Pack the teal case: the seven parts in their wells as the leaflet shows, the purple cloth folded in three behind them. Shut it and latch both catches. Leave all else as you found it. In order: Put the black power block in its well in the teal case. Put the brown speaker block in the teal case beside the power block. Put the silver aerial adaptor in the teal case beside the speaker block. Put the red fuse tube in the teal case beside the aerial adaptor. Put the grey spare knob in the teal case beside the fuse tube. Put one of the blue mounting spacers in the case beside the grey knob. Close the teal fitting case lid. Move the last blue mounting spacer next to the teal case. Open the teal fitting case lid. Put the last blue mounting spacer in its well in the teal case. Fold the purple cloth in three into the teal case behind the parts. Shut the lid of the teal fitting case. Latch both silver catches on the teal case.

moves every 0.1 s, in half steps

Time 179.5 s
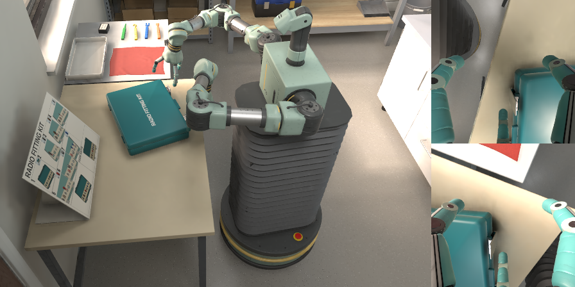C547 R450792639478597504597522492130t500427647i563536646m437536646e514740685 L488792557489597480444477420130t500573646i563464647m436463646e493727498

R520422507498500487500 L520424504512500492500
R512430505498500487500 L514432502511500494500
R509446502499500489500 L510446501510500495500
R506468500
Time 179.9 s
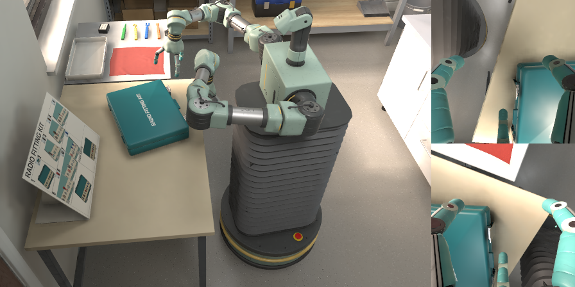C547 R453779640485599502599515492130t500427647i563536646m437536646e514735684 L492779558493599487443485419130t500573646i563464647m436463646e493723496

L504484498
R503492500
hold
hold
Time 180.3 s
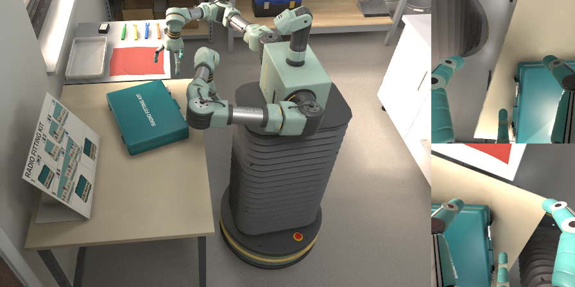C547 R453778641487599502599514492130t500427647i563536646m437536646e513735684 L492777558493599488443486419130t500573646i563464647m436463646e493722495

hold
hold
hold
hold
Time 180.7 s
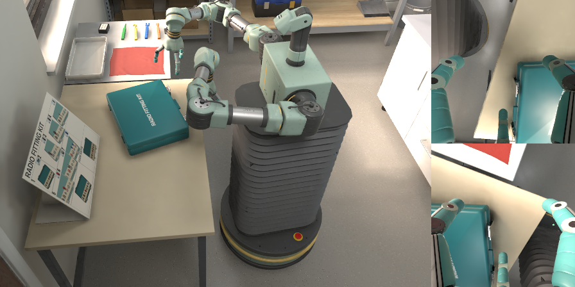C547 R453777641486599503599514492130t500427647i563536646m437536646e513735684 L492777558493599488443486419130t500573646i563464647m436463646e493722495

hold
